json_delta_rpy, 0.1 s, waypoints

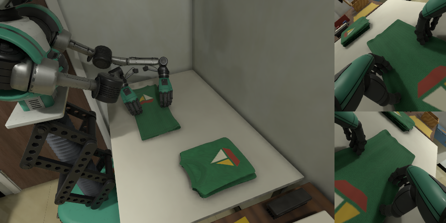R 357 73 800, 13 4 -99, 21 -98 -1, 61, tips 15 9 124, 21 84 125, 4 85 125, -13 85 121, -28 87 110. L 503 76 800, -14 1 -99, 16 99 -1, 60, tips 15 -9 124, 21 -84 125, 4 -85 125, -13 -85 121, -27 -87 109. Base. Camera 305 -790 1419, 20 76 -62, 95 -31 -8

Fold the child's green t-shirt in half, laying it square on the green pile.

{"right": {"position": {"x": 0.2, "y": 0.1, "z": -2.3}, "rotation": {"roll": 0.0, "pitch": -0.1, "yaw": 0.2}, "thumb": {"thumb_x": 0.0, "thumb_y": 0.0, "thumb_z": -0.1}, "index": {"index_x": -0.1, "index_y": 0.7, "index_z": 0.1}, "middle": {"middle_x": -0.1, "middle_y": -0.2, "middle_z": -0.1}, "little": {"little_x": 0.1, "little_y": 0.0, "little_z": 0.0}}, "left": {"position": {"x": 0.2, "y": 0.0, "z": -3.4}, "rotation": {"roll": 0.1, "pitch": -0.1, "yaw": 0.2}, "thumb": {"thumb_x": 0.0, "thumb_y": 0.4, "thumb_z": 0.0}, "index": {"index_x": -0.3, "index_y": -0.8, "index_z": -0.2}, "middle": {"middle_x": 0.0, "middle_y": -0.2, "middle_z": -0.2}, "ring": {"ring_x": 0.1, "ring_y": 0.2, "ring_z": -0.1}, "little": {"little_x": 0.1, "little_y": 0.0, "little_z": 0.0}}, "base": {"forward": -0.3, "left": 0.4, "turn_left": 0.0}}
